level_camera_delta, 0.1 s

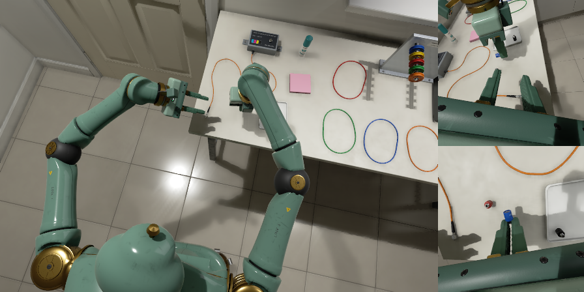R 93 876 399, -4 100 8, 100 4 -1, 5. L -46 811 379, 86 50 1, -27 47 -84, 33. Camera 917, 1 96 28, 100 -1 0

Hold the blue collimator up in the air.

R501491501510472504495 L500500500
